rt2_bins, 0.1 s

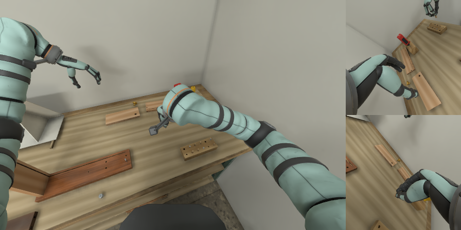R 405 33 233, 3 1 -100, 90 43 3, 0, tips 13 34 104, 18 42 105, 4 46 106. L 557 353 314, 0 0 -100, -43 90 0, 61, tips 13 -2 104, 18 -76 105, 4 -76 105. Base. Head 0 42. Camera 116 2 585, 69 0 -72, 0 -100 0

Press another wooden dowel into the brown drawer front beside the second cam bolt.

0 128 128 128 128 128 128 255 128 128 128 128 128 128 128 128 128 128 128 128 128 128 128 61 128 128 128 128 128 128 128 128 128 130 135 139 128 128
